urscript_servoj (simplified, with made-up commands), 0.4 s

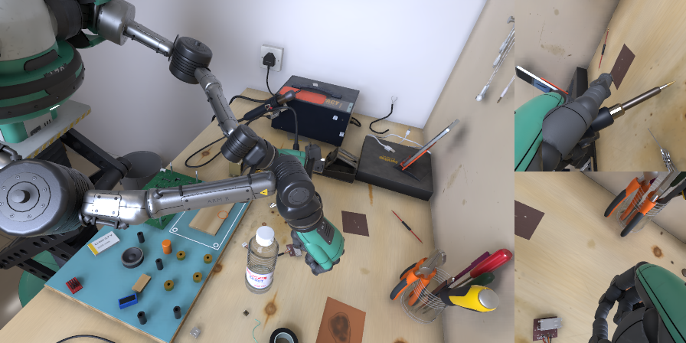R joints 71 17 -47 51 43 -73 35, 689 -148 64, -23 19 -95, 96 -14 -25, 0, tips 18 40 106, 20 51 108, 7 44 69, -10 41 61, -22 40 55. L joints 76 10 -85 68 13 -81 55, 655 59 51, 18 50 -85, -98 6 -17, 0, tips 66 -95 79, 22 -46 76, 5 -43 70, -12 -40 63, -29 -44 58. Torso joints 218. Base. Camera 618 -517 558, -9 76 -64, 98 18 7
right: servoj([1.2416, 0.2987, -0.8268, 0.8983, 0.7591, -1.2778, 0.6046])
right: rq_move(255)
right: set_thumb([0.018, 0.040, 0.106])
right: set_index([0.020, 0.051, 0.108])
right: set_middle([0.007, 0.044, 0.069])
right: set_ring([-0.010, 0.041, 0.061])
right: set_little([-0.022, 0.040, 0.055])
left: servoj([1.3209, 0.1725, -1.4809, 1.1856, 0.2214, -1.4224, 0.9681])
left: rq_move(255)
left: set_thumb([0.066, -0.095, 0.079])
left: set_index([0.022, -0.046, 0.076])
left: set_middle([0.005, -0.043, 0.070])
left: set_ring([-0.012, -0.040, 0.063])
left: set_little([-0.029, -0.044, 0.058])
set_torso([0.218])
set_base([0.000, 0.000, 0.0000])

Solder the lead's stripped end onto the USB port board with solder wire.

right: set_thumb([0.018, 0.041, 0.105])
right: set_index([0.020, 0.050, 0.107])
right: set_ring([-0.011, 0.041, 0.061])
right: set_little([-0.021, 0.040, 0.055])
left: servoj([1.3049, 0.3448, -1.4781, 1.3027, 0.2277, -1.3706, 0.9554])
left: set_thumb([0.064, -0.095, 0.080])
left: set_index([0.023, -0.047, 0.071])
left: set_middle([0.006, -0.044, 0.066])
left: set_ring([-0.012, -0.042, 0.059])
left: set_little([-0.029, -0.044, 0.057])
set_base([0.000, 0.000, -0.0003])
